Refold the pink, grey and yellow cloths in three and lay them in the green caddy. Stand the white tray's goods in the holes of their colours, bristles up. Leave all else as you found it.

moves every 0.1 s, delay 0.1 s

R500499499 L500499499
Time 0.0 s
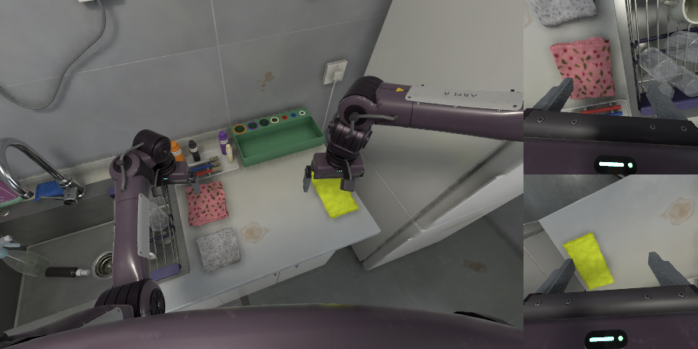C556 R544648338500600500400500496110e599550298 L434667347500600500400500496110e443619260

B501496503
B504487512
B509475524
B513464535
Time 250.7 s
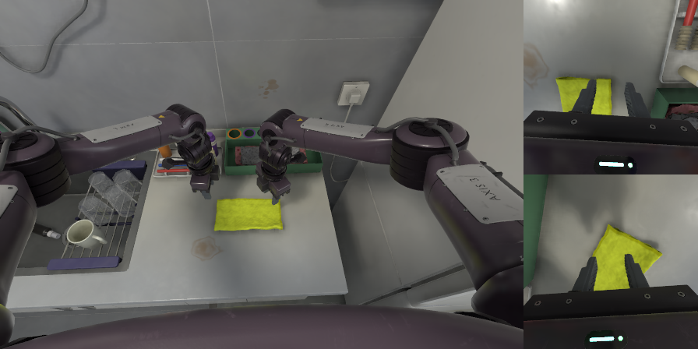C556 R508676347498600498546499411040e561575307 L459674351499600501503499600042e416572299

R508504501498515498500 L512507495499497499500
R507504501499515498500 L511507496499497500500
R506505501499515498500 L511507497499497500500
R506506502499515499500 L512507497499497500500
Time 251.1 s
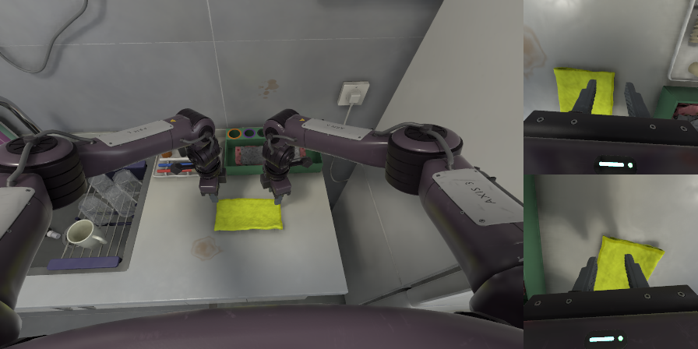C556 R510679348500600495524495403040e560577307 L464678350500600499498501600042e421574300

R504506501499514499500 L512507496499498500500
R503505501499512499500 L510506497499498500500
R502504500499510499500 L507505498
R502503499499507500500 L506504497500499500500
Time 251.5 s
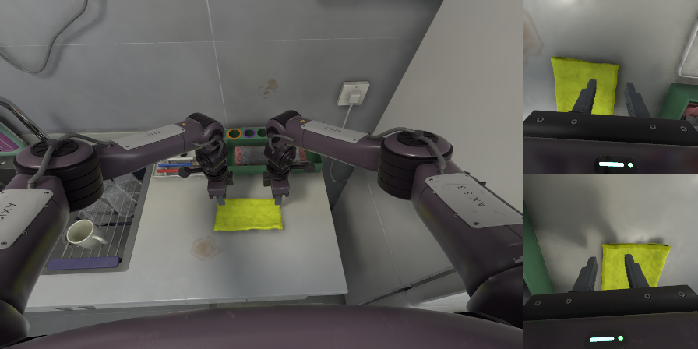C556 R511681349500600493507493400040e557579306 L468681350500600497496503600042e426577300

R501501499500503500500
R501500499
hold
L500499499
hold
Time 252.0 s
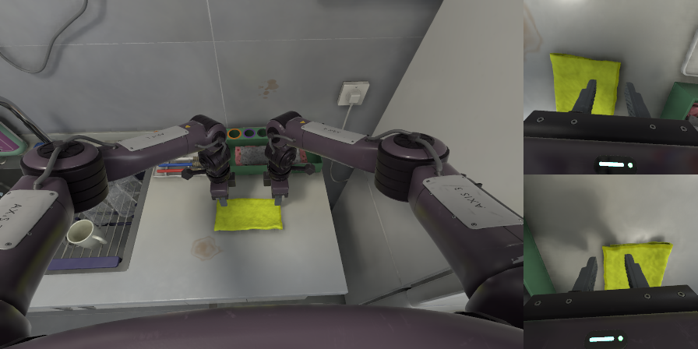C556 R512682349500600493505493400040e557580306 L469681349500600497495503600042e427577300

hold
R499505496 L500506498
R498512495 L500512497501500500500
R499514496499500500500 L500514497
R500513498 L500513498
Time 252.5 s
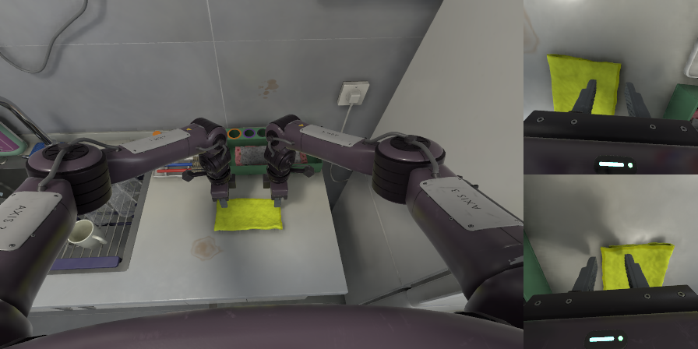C556 R511686348500600493505493400040e554582305 L469686349500600498495502600042e428579300

R500510498 L500510498
R500506498 L499506498
R501503498 L500503498
L501501498
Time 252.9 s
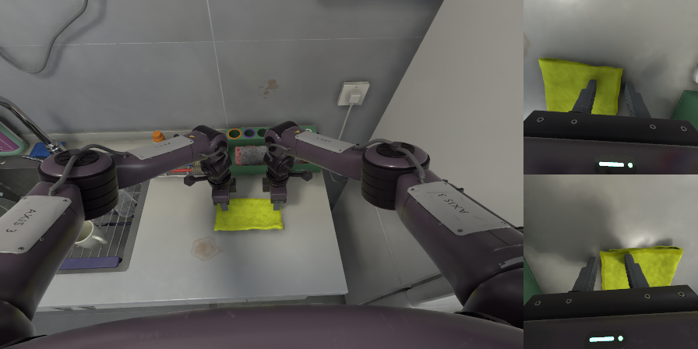C556 R511690348500600492505492400040e551583304 L468690349500600498495502600042e430581299

R501500498
L500500499
hold
hold
